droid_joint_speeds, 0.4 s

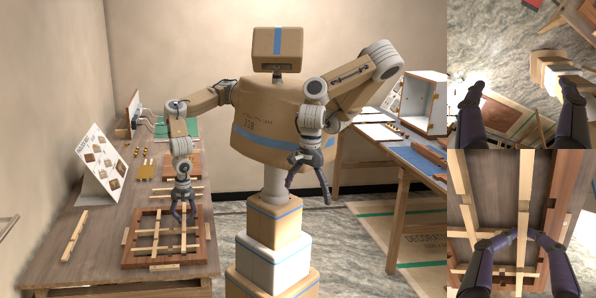R joints 84 3 -111 72 -68 -1 16, 409 -105 47, 2 0 -100, -81 58 -2, 9, tips 0 -12 145, 0 13 146. L joints -12 140 16 130 -53 34 -116, 285 377 309, 0 0 -100, 0 -100 0, 126, tips 0 75 146, 0 -74 147. Torso joints 577. Base. Camera 1167 1030 849, -61 -71 -35, -76 65 -1

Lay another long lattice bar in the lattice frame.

[-0.06, 0.02, -0.03, -0.03, 0.08, -0.04, -0.06, 1.00, 0.000, 0.000, 0.000, 0.000, 0.000, 0.000, 0.00, 0.00, 0.00, 0.00, 0.00, 0.00, -0.01, 0.00, 0.000, 0.000, 0.000, 0.000, 0.000, 0.000, 0.000, 0.000, 0.000, 0.000]
